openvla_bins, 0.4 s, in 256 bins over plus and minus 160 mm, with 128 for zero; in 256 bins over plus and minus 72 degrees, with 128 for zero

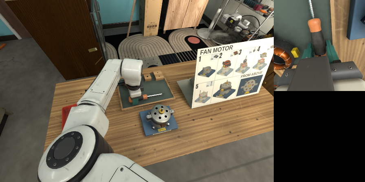R -15 43 641, 0 56 83, 25 80 -54, 39. Base. Head -12 56. Camera 577, 0 -56 -83

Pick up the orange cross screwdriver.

128 128 128 128 128 128 1 128 128 128 128 128
